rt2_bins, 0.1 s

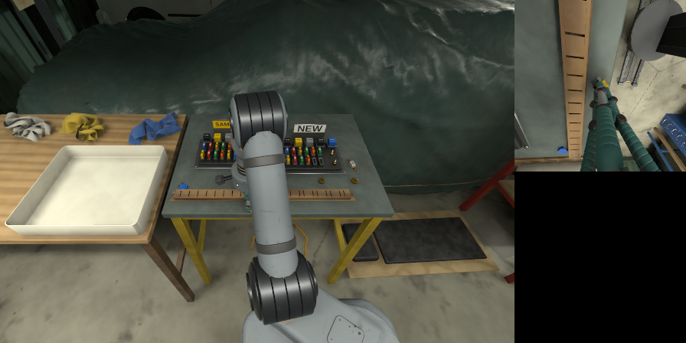R 501 196 20, 0 0 -100, -64 -77 1, 6. Base. Head 0 49. Camera 18 169 755, 66 0 -75, 0 -100 0

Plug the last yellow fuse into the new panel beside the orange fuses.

0 128 128 131 124 125 130 239 128 128 128 128 128
